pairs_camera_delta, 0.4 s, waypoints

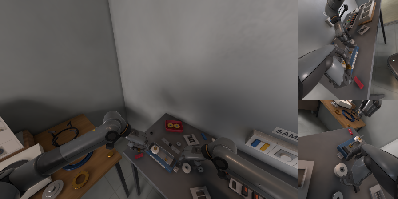R 206 346 535, 1 83 55, -91 -22 35, 33, tips 17 12 124, 27 80 125, 6 44 75, -13 40 66. L -49 262 516, 1 84 54, -100 3 -3, 4, tips 17 -31 108, 25 -58 109, 6 -44 65, -13 -42 58. Base. Camera 620, 0 -84 -54

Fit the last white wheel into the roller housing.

R: position x=-1 y=+20 z=+11 rotation rx=+0.1 ry=+0.0 rz=+0.0 grip=+1 thumb thumb_x=+0 thumb_y=+0 thumb_z=+0 index index_x=-1 index_y=+0 index_z=+0 middle middle_x=+0 middle_y=+0 middle_z=+0 ring ring_x=+0 ring_y=+0 ring_z=-1 | L: position x=+0 y=+0 z=+0 grip=-4 thumb thumb_x=+1 thumb_y=-3 thumb_z=-1 index index_x=+0 index_y=+3 index_z=-1 middle middle_x=+0 middle_y=+0 middle_z=+1 ring ring_x=+0 ring_y=+0 ring_z=+0 | base forward=+0 left=+0 turn_left=+0.0
